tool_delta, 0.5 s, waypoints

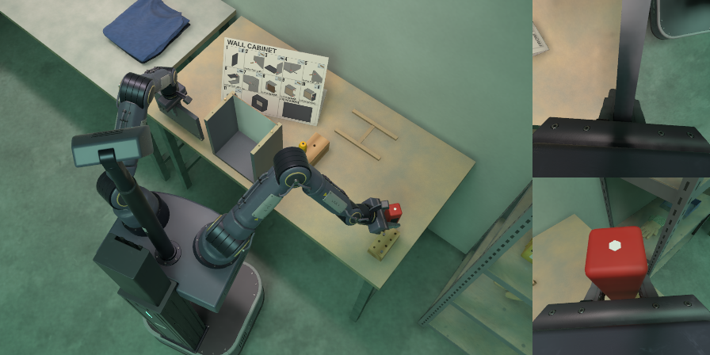R 362 1728 706, 76 63 15, 19 0 -98, 42. L -426 1784 1201, 0 100 1, -64 1 -77, 16. Base. Camera 1924, -4 89 45, 100 4 0

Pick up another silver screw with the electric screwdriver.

R493500506500500499490 L500500499500500500484 B500500500
